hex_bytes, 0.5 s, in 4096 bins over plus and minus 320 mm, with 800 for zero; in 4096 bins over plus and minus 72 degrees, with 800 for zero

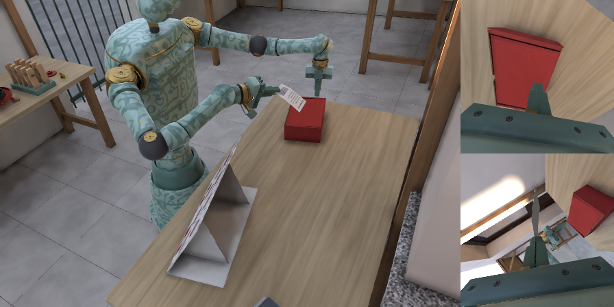R 98 649 1102, 87 24 43, -33 93 16, 0. L 304 832 1357, -7 98 -20, 96 1 -28, 0. Base. Camera 978, -7 64 76, 99 10 0

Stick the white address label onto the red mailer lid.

67B96FABC7F37567A9FFF800800800800800800FFF800800800
